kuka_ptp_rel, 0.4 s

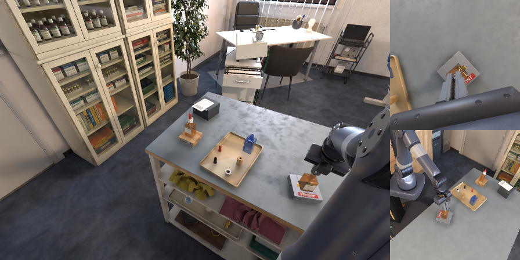R joints 32 22 98 0 41 1, 446 -245 129, 27 -17 -95, -54 -84 0, 6. Torso joints 493. Base. Camera 25 158 666, 75 5 -66, 7 -100 0

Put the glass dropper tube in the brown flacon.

PTP_REL {A1 0.00, A2 0.12, A3 0.09, A4 -0.05, A5 -0.21, A6 0.04}
GRIP(29.9)
